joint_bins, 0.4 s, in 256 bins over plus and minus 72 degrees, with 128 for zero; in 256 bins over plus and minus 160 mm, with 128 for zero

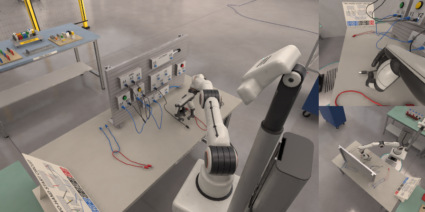R joints 60 75 40 -21 134 -147, 410 -435 35, -39 39 -83, 69 73 1, 10, tips 24 44 154, 25 90 157, 9 61 105, -14 57 94, -30 56 84. Torso joints 531. Base. Camera -31 654 1093, 40 -67 -63, -85 -52 1

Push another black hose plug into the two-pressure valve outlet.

129 121 148 137 110 132 18 128 128 128 128 128 128 128 128 128 128 128 128 128 128 128 128 128 128 128
